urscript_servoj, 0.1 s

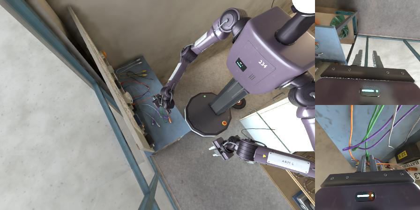R joints 28 19 -43 72 -35 -100 146, 522 -247 71, 12 -64 -76, 98 18 0, 11. L joints 57 73 -80 123 -63 -32 131, 407 270 165, 29 0 -96, 0 100 0, 30. Torso joints 859. Base. Camera 677 137 1125, -12 -29 -95, -87 50 -4
servoj([0.4877, 0.3387, -0.7587, 1.2632, -0.6053, -1.7415, 2.5441]) # right
rq_move(229) # right
servoj([0.9977, 1.2704, -1.4008, 2.1521, -1.0943, -0.5554, 2.2915]) # left
rq_move(186) # left
set_torso([0.859])
set_base([0.000, 0.000, 0.0000])

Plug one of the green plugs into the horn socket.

servoj([0.4552, 0.4173, -0.7521, 1.4545, -0.6907, -1.7382, 2.4569]) # right
rq_move(255) # right
servoj([0.9978, 1.2705, -1.4008, 2.1536, -1.0948, -0.5564, 2.2927]) # left
set_base([0.000, 0.000, -0.0001])
